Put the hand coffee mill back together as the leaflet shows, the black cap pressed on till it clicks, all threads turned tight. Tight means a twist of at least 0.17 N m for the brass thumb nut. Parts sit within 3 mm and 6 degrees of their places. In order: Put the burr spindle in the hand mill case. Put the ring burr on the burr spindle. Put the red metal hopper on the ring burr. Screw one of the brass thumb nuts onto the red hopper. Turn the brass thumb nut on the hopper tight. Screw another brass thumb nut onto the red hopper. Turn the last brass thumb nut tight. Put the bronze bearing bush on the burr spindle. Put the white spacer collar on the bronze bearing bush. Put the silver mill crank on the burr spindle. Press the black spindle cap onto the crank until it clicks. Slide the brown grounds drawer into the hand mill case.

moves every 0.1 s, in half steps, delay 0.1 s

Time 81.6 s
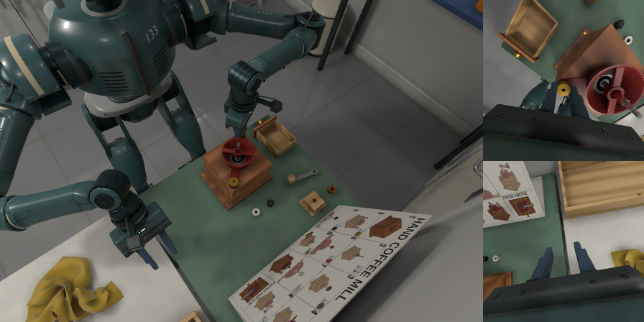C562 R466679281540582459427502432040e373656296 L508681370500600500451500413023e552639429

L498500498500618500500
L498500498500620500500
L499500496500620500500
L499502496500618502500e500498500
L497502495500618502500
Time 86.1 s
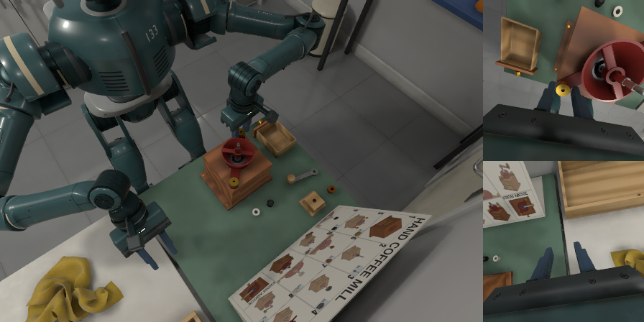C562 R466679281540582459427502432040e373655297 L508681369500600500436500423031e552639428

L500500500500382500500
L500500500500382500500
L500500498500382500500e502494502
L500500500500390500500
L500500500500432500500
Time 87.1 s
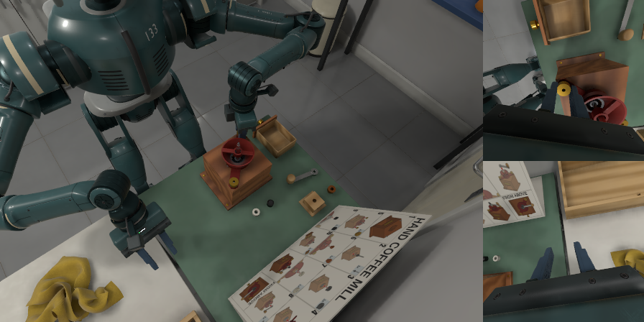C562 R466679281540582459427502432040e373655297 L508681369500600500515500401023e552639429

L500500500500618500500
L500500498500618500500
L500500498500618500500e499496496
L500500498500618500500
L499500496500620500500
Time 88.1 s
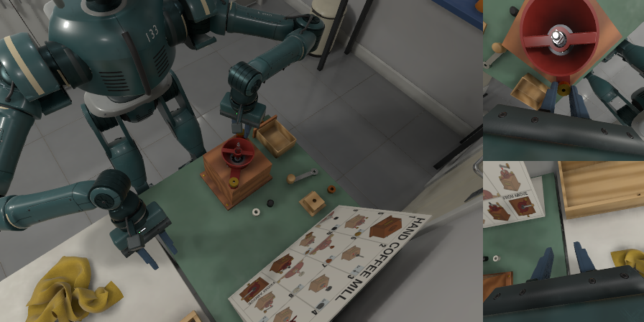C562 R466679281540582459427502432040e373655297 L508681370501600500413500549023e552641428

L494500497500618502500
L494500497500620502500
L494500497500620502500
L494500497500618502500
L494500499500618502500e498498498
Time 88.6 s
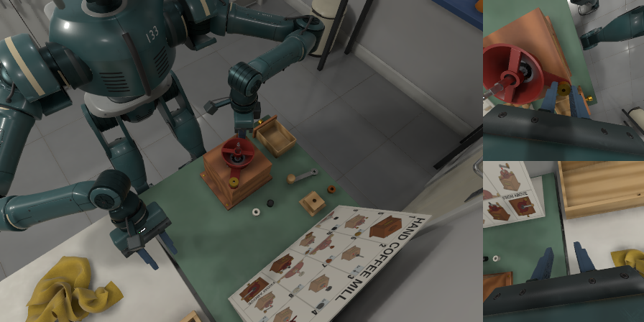C562 R466679281540582459427502432040e373656296 L509681369501600500506500600023e552641428

L494500499502620502500
L494500499502620502500
L494500501502618502500
L496500501500618502500
L496500501502620502500e500498500
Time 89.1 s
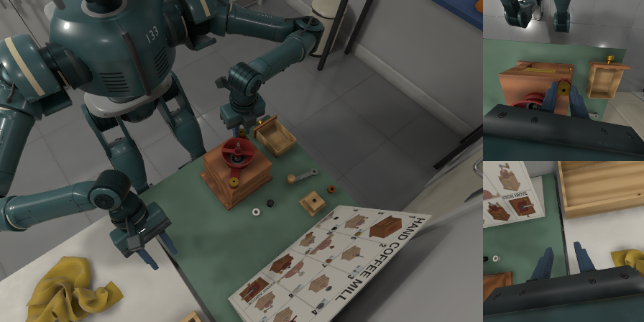C562 R466679281540582459427502432040e373656296 L508681369501600500592500539023e552642428

L496500501502620500500
L496500501500610500500
L498500502500568500500
L498500502500524500500
hold
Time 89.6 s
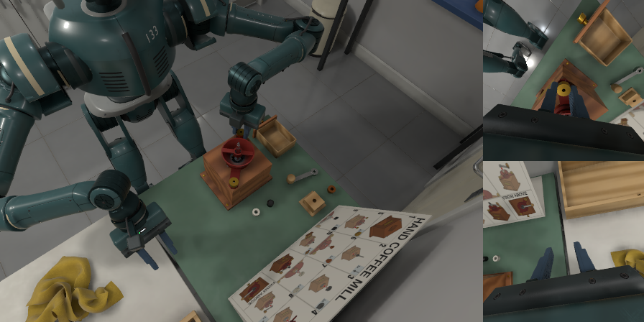C562 R466679281540582459427502432040e373656296 L508681369500600499590499455023e552642428

hold
L498500502500450500508
L498500502500400500500
L500500500500382500500
L500502500500382500500e500494500
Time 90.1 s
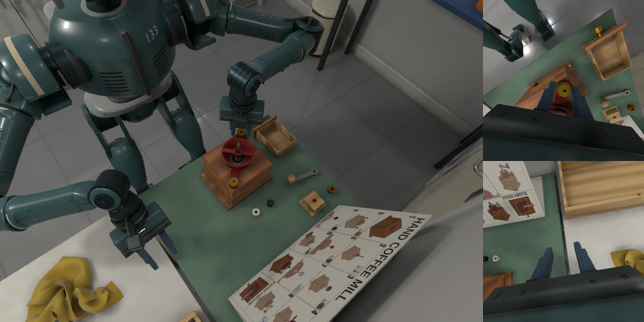C562 R466679281540582459427502432040e373656296 L508681369501600500600499501031e552642428

L500500500500382502500
L500500500500380502500
L500500500500380500500
L500500500500382500500
L500500500500382500500e500492500
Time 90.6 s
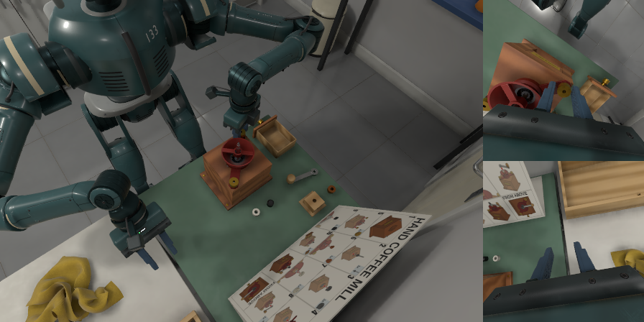C562 R466679281540582459427502432040e373655297 L508681369500600500543500590031e552642428

L500500500500382500500
L500500500500382500500
L500500500500382500500
L500500500500380500500
L500500500500380500500
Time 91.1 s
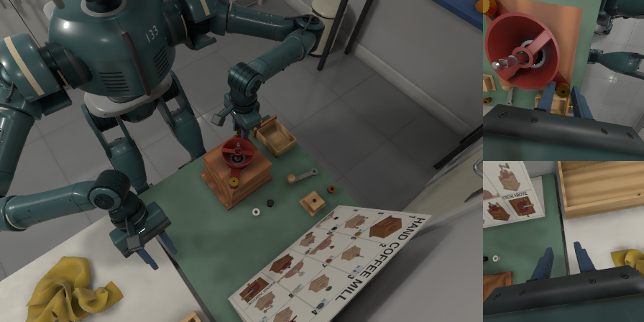C562 R466679281540582459427502432040e373656296 L508681369500600500438500578031e552641428

L500500500500382500500e500492500
L500500500500382500500
L500500500500382500500
L500500500500382500500
L500500500500380500500
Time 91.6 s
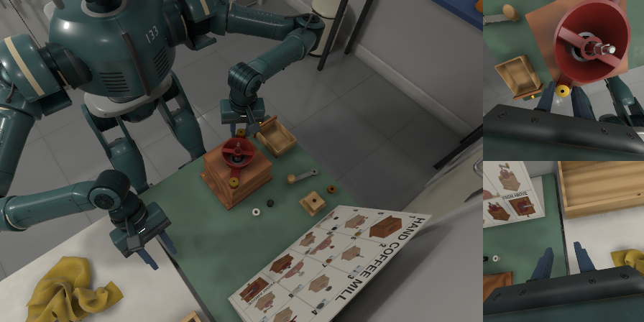C562 R466679281540582459427502432040e373656296 L508681369500600500402500478031e552640428

L500500500500380500500
L500500500500382500500e498492498
L500500500500390500500
L500500500500432500500
L500500500500482500487
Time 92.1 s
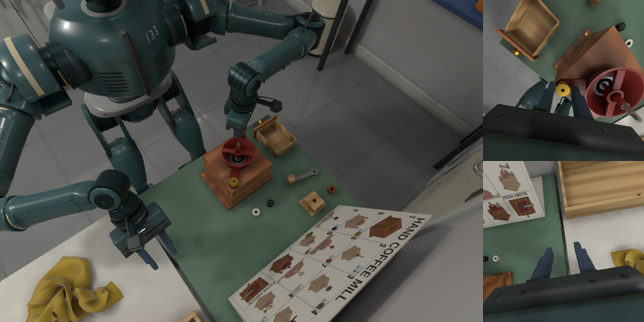C562 R466679281540582459427502432040e373656296 L508681369500600499471499404031e552639429

L500500500500540500500
L500500500500586500500
L500500498500604500500
L500500498500606500500
L501500496500608500493
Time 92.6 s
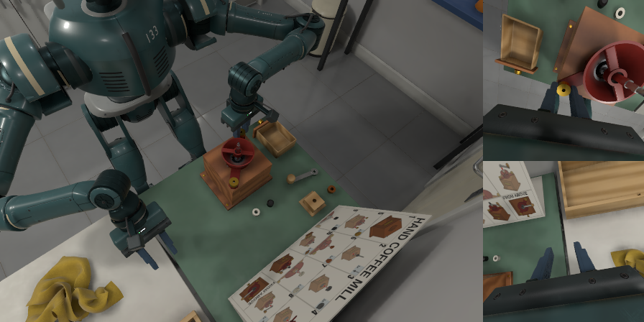C562 R466679281540582459427502432040e373656296 L508681370500600500424500436024e552640429

L499500496500608500504e502496500
L499500496498608500500
L499500496498608502500
L497500495500606502500
L497500495500606502500
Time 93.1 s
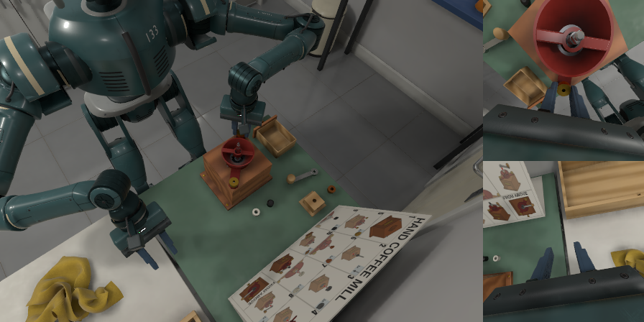C562 R466679281540582459427502432040e373655296 L508681370500600500405500530024e552640429

L497500495498608502500
L494500497498608502500
L494500497500608502500
L494500497500608502500e499496496
L494500497500608502500
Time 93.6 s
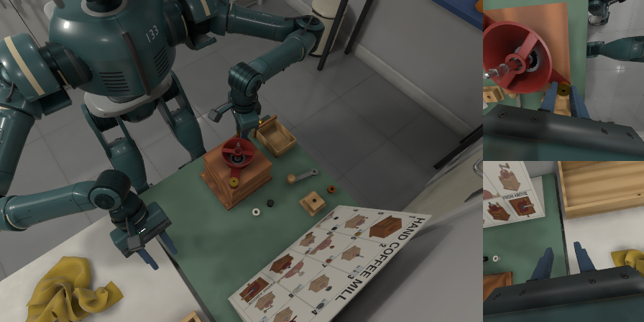C562 R466679281540582459427502432040e373655296 L509682369501600500473500596024e552641428

L494500499500608502500
L494500499500608502500
L498500500500602502500
L500500498500570500500
L501500496500534500500
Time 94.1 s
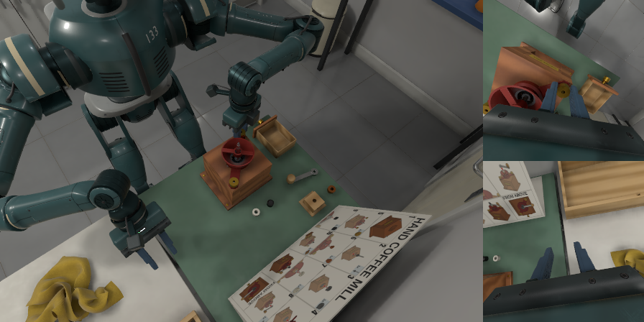C562 R466679281540582459427502432040e373656296 L508682370500600500562500578023e552642428

L499500496500514500500
hold
hold
L500500500500500500500
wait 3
L500500500500500500511
hold
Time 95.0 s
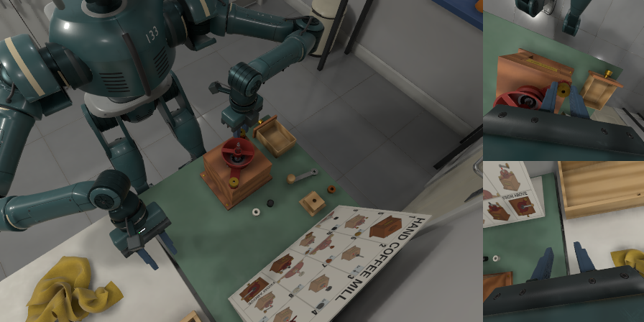C562 R466679281540582459427502432040e373656296 L508682370500600500569500572023e552642428

hold
hold
hold
hold
L500482498
L500464498500498500507
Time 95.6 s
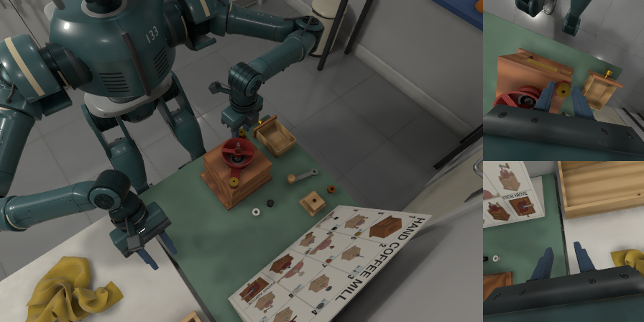C562 R466679281540582459427502432040e373656296 L508681370500600500569500572034e552642428

L502462502502482502500e502478500
L508472510503464507500e503468517
L522488512506444511500e504478533
L537500511506430513500e504494543
L551516501505422515500
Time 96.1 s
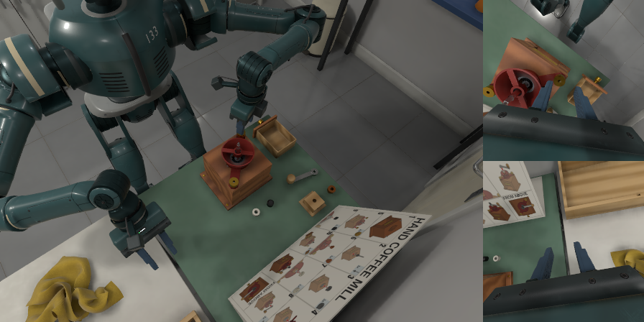C562 R466679281540582459427502432040e373656296 L511674371494600502542501591041e553636431

L563524489503418517500
L569530476501416516500
L575534469497414516500
L579536459495414515500
L582536454491416515500
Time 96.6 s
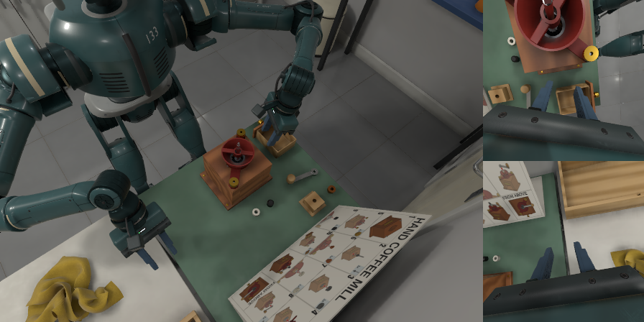C562 R466679281540582459427502432040e373656296 L529681366479597492464500593041e553640442

L582536450490416512500
L585536446488416510500
L585536446486416508500
L585534446485416505500
L582532450483416503500
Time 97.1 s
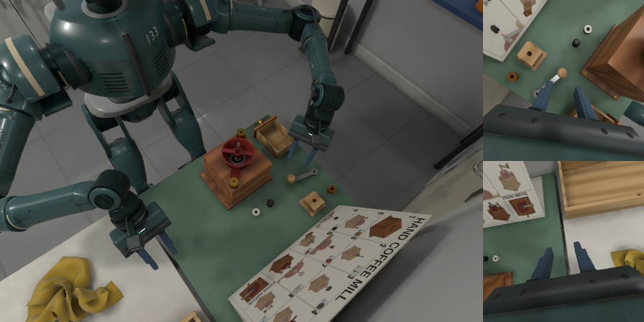C562 R466679281540582459427502432040e373656296 L552691351484593466408499539041e552645444

L582530454482414499500
L578528461482416497500
L570526470483420495500
L557520480485428493500
L541514487487440494500
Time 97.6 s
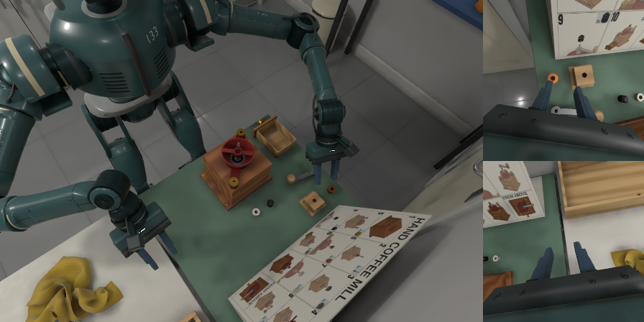C562 R466679281540582459427502432040e373656296 L574699341518586453407499463041e552649442

L526506492491456494500
L515504497495472495500
L507500497499486496500
L500500498
hold
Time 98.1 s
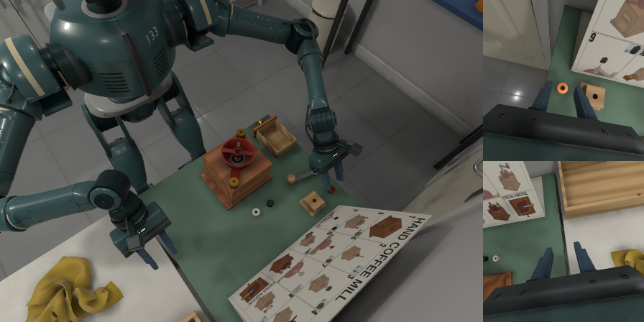C562 R466679281540582459427502432040e373656296 L579701340535583456422499437041e551651439

hold
L501516496e497500495
L503530494500502500500e497502491
L505534493
L505530495
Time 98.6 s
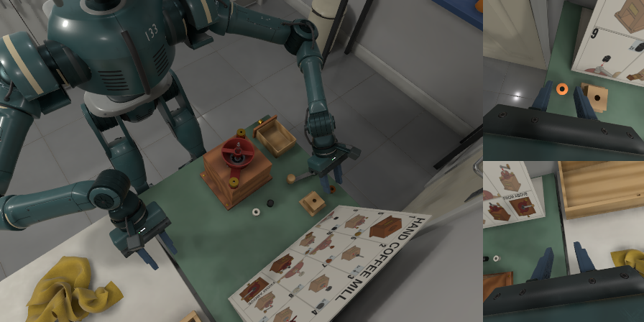C562 R466679281540582459427502432040e373655297 L579705339535583456422500437041e551651437

L503516496
hold
hold
L500500500500500500460
L500500500500500500460
L500500500500500500460
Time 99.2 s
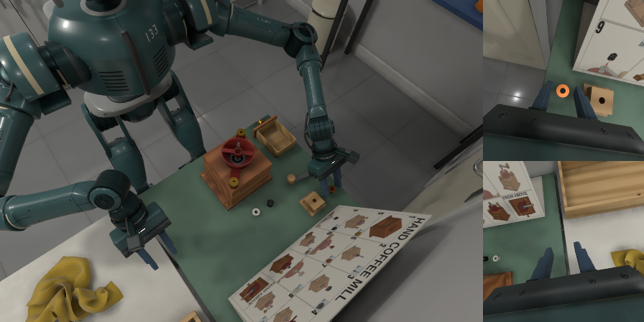C562 R466679281540582459427502432040e373655297 L580708338535583456422500438040e551653436

hold
hold
hold
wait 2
R513506508500488500500 L498480502
R531512520498472500500 L491456503
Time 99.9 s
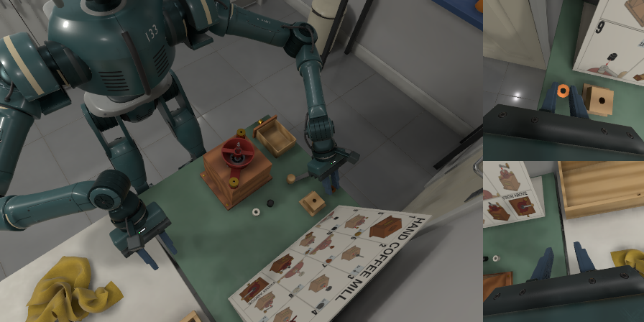C562 R466679281540582459427502432040e373655297 L580708338535582456422500438022e551653436

R552522536498454500500 L467436502
R572532552500438500500 L440430505
R588540563500426498500 L417426507
R595542570500416498500 L403426509
R597542572500412498500 L396426512
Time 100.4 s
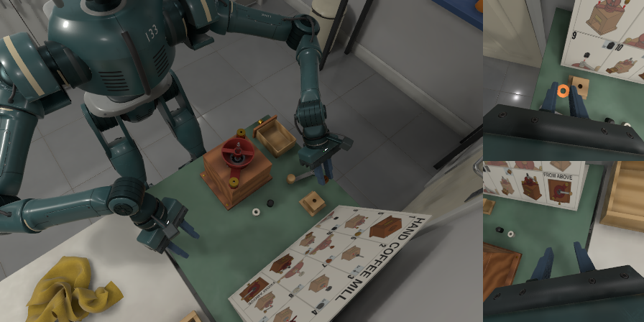C562 R482686292555581481466501406040e380659297 L568692340535582455422500438022e552648439

R597540572500412498500 L394426511
R595538572500412498500 L394426511
R591536571503414496500 L394426513e503470464
R581534568503424496500 L392428513500498502500e499466449
R570530560500436498500 L392430513e495468436
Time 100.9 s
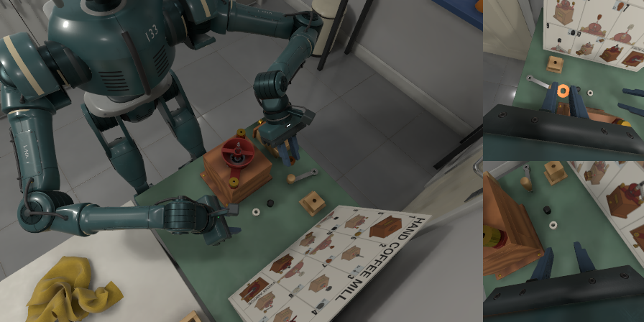C562 R508697310553580527545500410040e405662302 L539672344535582455422500438022e552642434

R551522544500454498500 L392436513e493462430
R533512528500470498500 L396442514e486442430
R516504513 L410460512e485430447
R506502503498496500500 L433482508e484436463
R500502498 L461504503e491460482
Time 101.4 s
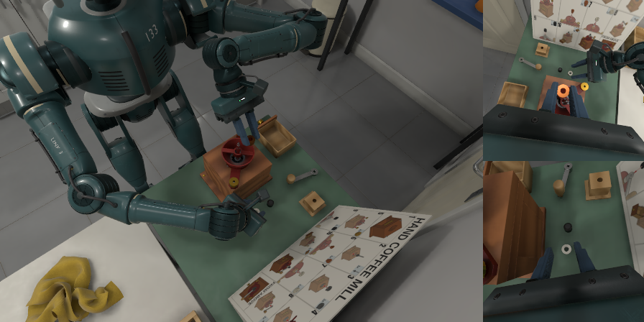C562 R521702320541580545575499433040e426661312 L512656348535582456422499437022e550628418

R500500500500500500500 L484516501e495480495
R500500500 L496512501e500494502
hold
L500500500
hold
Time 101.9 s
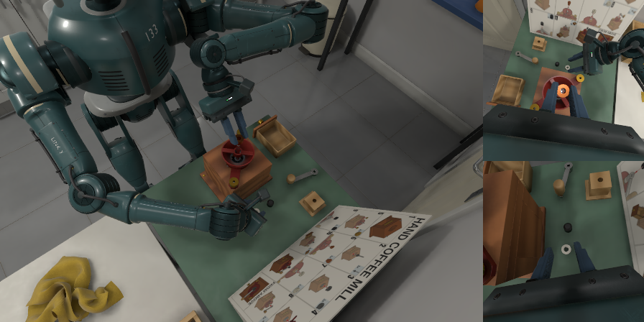C562 R521702320541580545575499434040e426661312 L507658349535583456422499437022e548623415

hold
L500504500500500498500
L500510502
L500512502
L500510500
L500510500
L500512500
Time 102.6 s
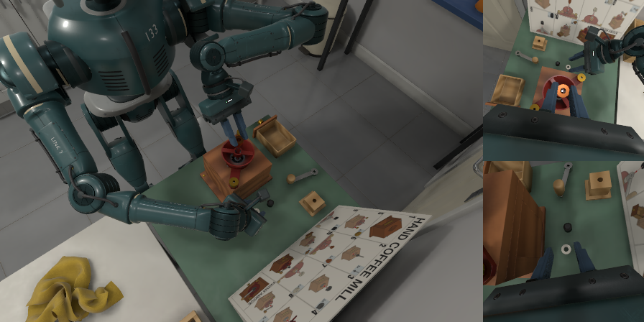C562 R521702320541580545575499434040e426661312 L507660349536582456422500437022e548624415

L500512500
L500510500
L500510500
L500510500
L500510500
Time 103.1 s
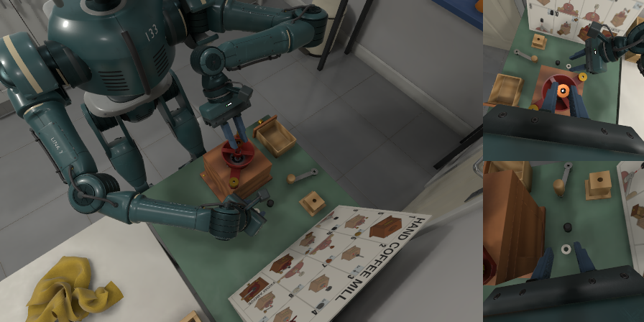C562 R521702320541580545575499434040e426661312 L507663349536582456422500437022e549626415

L500510500
L500512500
L500512500
L500510500
L500510500
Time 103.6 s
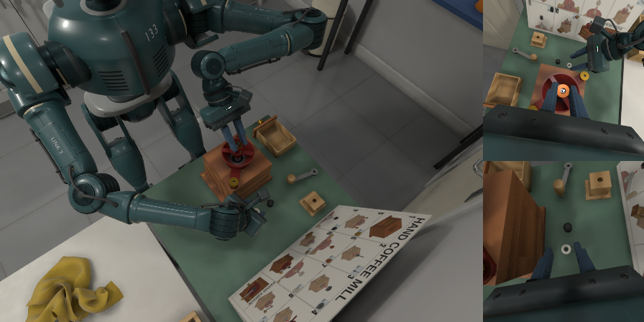C562 R521702320541580545575499434040e426661312 L507666349536582456422500437022e549627415

L500510500
L500510500
L500510500
L500512500
L500512500
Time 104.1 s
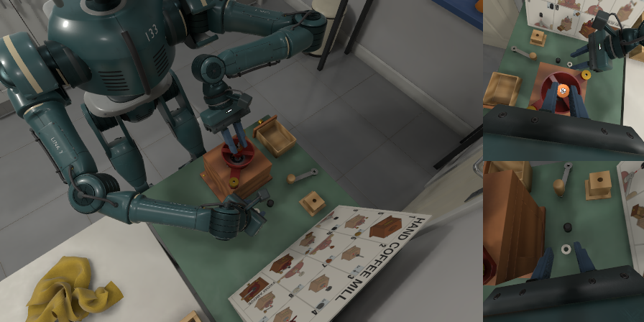C562 R521702320541580545575499434040e426661312 L507669349536582456422500437022e549629415

L500510500
L500510500
L500510500
hold
hold
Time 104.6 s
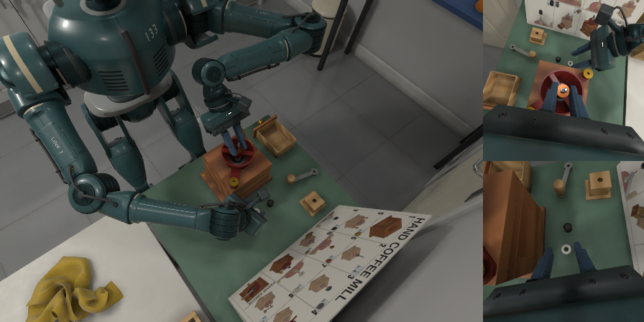C562 R521702320541580545575499434040e426661312 L507671349536582456422500437022e549630415

L500500500
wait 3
R504516501 L500500500500500500511
R508534503500502500500
R509540506
R505532505
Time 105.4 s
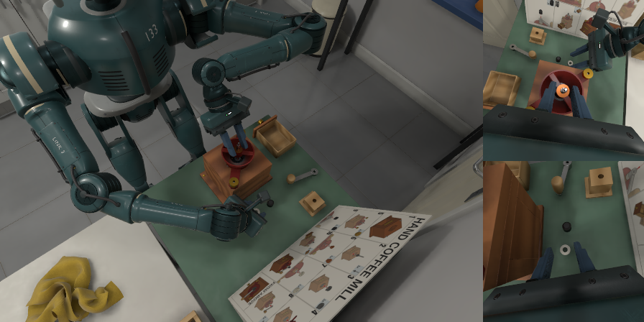C562 R522706320541580544574499433040e427662313 L507671349536582456422500437033e549630415

R503518505
hold
hold
R500500500500500500460
hold
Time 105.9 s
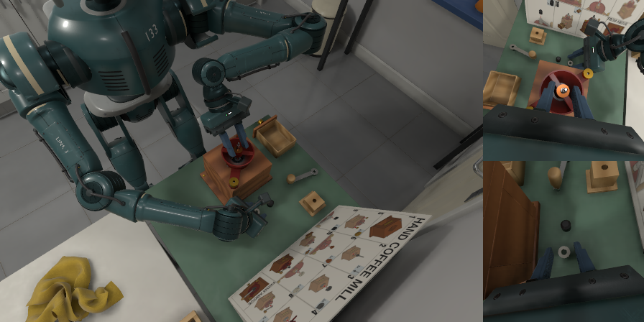C562 R523710321541580544574499433040e428664315 L507671349536582456422500437033e549630415

hold
hold
hold
hold
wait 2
L492486509
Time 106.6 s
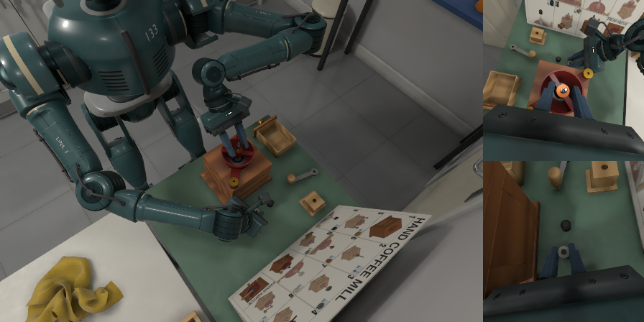C562 R523710321541580544574499433020e428664315 L507671349536582456422500437033e549630415

R500498500 L485470518
R498482498 L484460521502506500500
R499462496500502500500 L492460521502514500509
R498440487500508500500 L515464519502526500500
R497422483500516500500 L540470517504540503500
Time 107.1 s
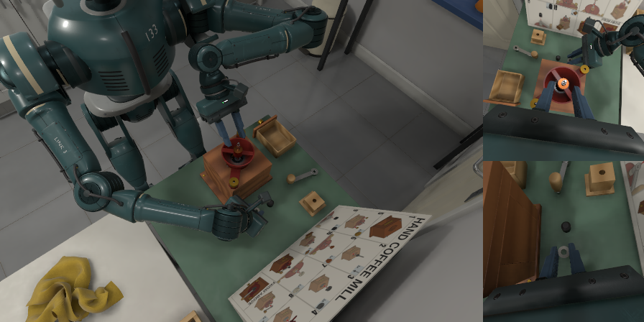C562 R523706321541580544574499432020e427662313 L504664353533583455419500441039e549626417

R490404488500528500500 L564486516508554503500
R484392501500538500500 L582504517508562503500
R478388518500546500500 L593528515508564503500
R475392536500552500500 L596550511506566501500
R470402553500554500500 L592568507506562499500
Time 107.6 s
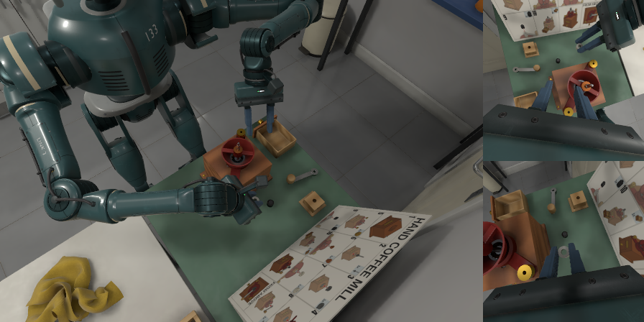C562 R519680321552580531552499414020e418653304 L522662357507586450401500486042e552632449

R467410567502552500500e492458488 L589576504505558497500
R467424581502548500500 L584582499505552497500
R470440588502542500500 L582586497505548497500
R475468581502532500500 L580586494505546497500e506520467
R482492566502522500500 L581584492503544496500e506522454
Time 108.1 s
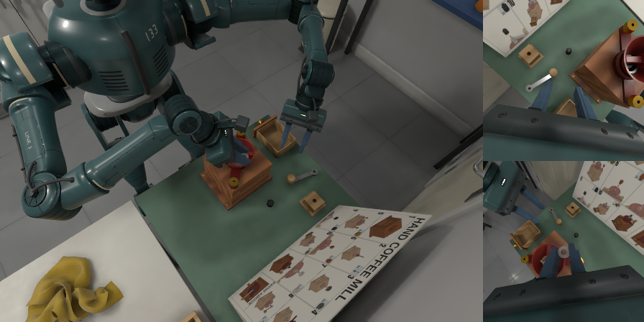C562 R510657340560579506509500400020e417640301 L546683357482589457407500538042e551640455

R489510539502512502500 L577578492503540496500e505524448
R495518517 L569568492503534496500
R499516506500500500500 L552548493503528496500
L537530497503522496500
L518514499
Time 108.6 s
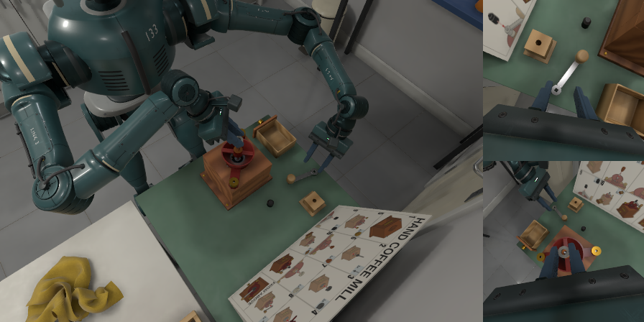C562 R507659350560580500499501400020e421639304 L565702355471590467426500567042e552646441

hold
L500500500
hold
hold
R500504500
R498510500
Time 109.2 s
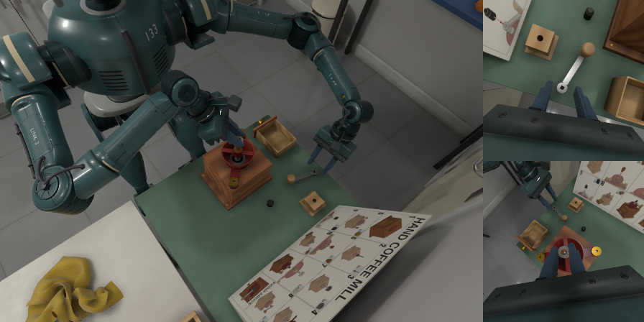C562 R507659350560580500499501400020e421639304 L568704355470590469429500570042e552646439

R498512500
R500512500
R500512502
R500510502
R500510500 L500500500500502500500
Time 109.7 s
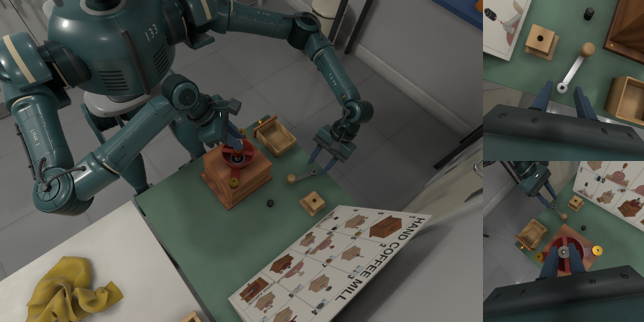C562 R507662350560580500499501400020e421641303 L568704355470590469429500570042e552646439

R500512500
R500512500 L500500500
R500510500
R500510500
R500512500
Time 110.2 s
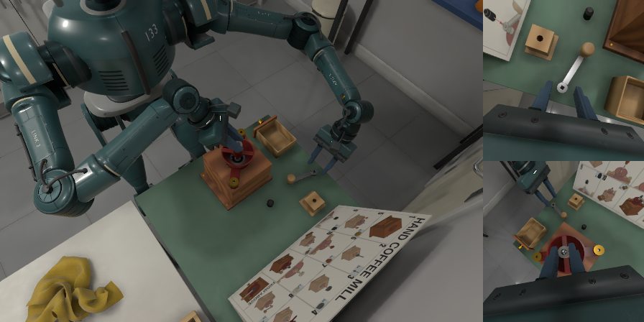C562 R507665350560580500499501400020e420643303 L568704355470590470429500571042e552646439

R500512500
R500514500
R500518500
R500510500
hold
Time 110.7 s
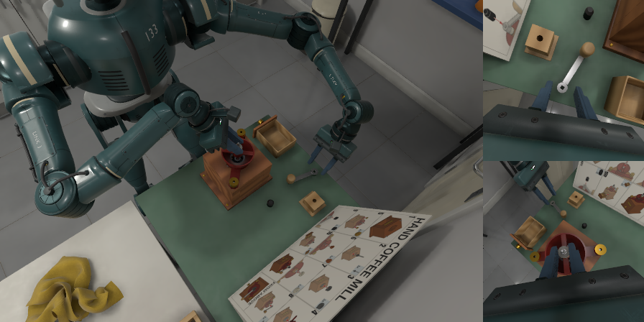C562 R507668350560580500499501400020e420645303 L568704355470590470429500571042e552646439

R500504500
hold
hold
R500500500500500500500
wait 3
R500500500500500500511 L498516498
L497530495
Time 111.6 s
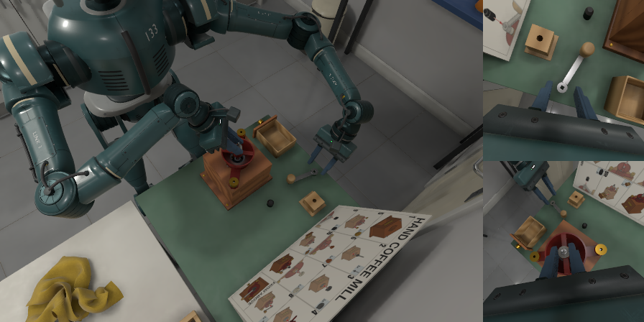C562 R507668350560580500499501400020e420645303 L568704355470590470429500571042e552646439

L497534495
L497528495
L498518498
hold
hold
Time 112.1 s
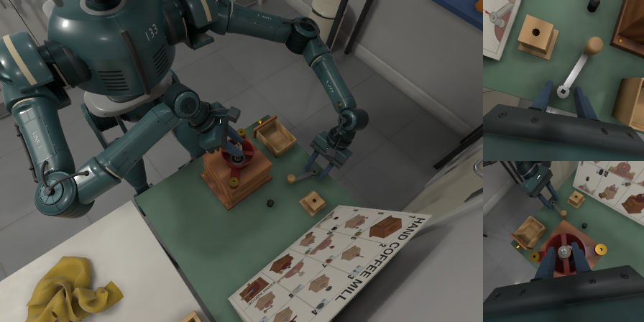C562 R507668350560580500499501400031e420645303 L567711354470590470429500571042e551649437

L500500500500500500460
L500500500500500500460
L500500500500500500462
hold
hold
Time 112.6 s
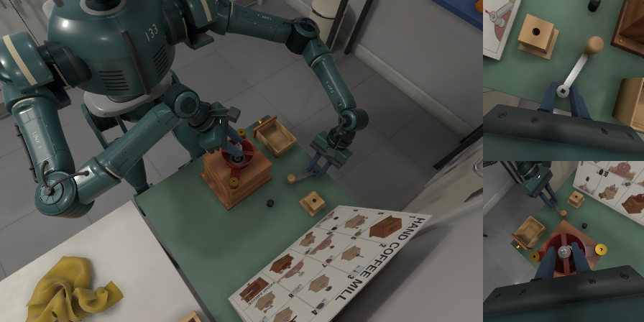C562 R507668350560580500499501400031e420645303 L567711354470590470429500571024e551649437

hold
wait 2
R488486500
R478470498
R474464497500498500500
R477466492500492502507
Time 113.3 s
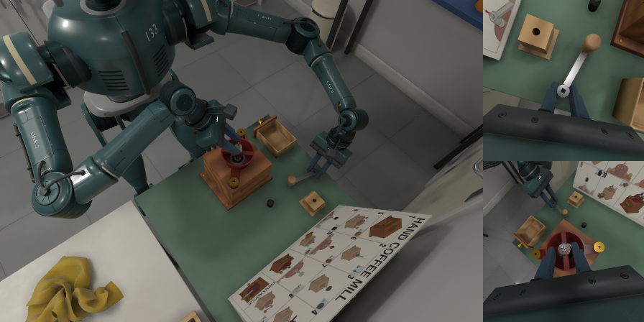C562 R505665350560580500499501400031e418643302 L567711354470590470429500571023e551649437

R491474474500480502500
R505484452500470500500
R522504435502462500500
R538522424502456500500
R552544424500454500500
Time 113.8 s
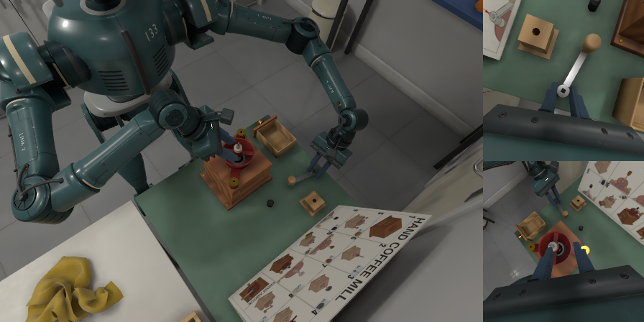C562 R504660341559580513520501402038e411643299 L567711354470590470429500571023e551649437

R559560432500454498500 L500496500
R563574446500458498500 L498480500500498500500
R562582460498460500500 L494458497500496500500
R560592481498462500500 L481432494498492502500
R555598498498466498500 L461414489500490502500
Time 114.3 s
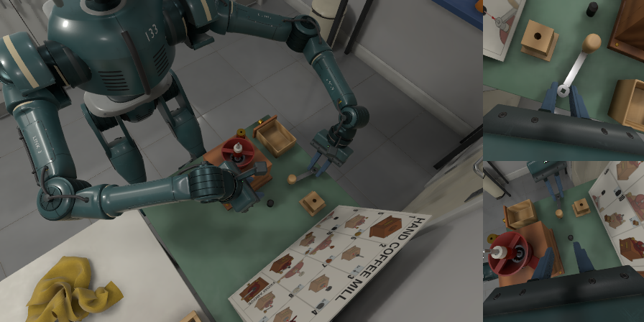C562 R520676323550579535556501417038e420650304 L567707354471591469428500570023e552648438

R544592516498474498500 L442408485500490500500
R532582526498480500500 L428408483500490500500
R520562526498486500500 L419412485500490502500
R513540519498492500500 L413416484500492502500
R507518507 L408422483500492502500
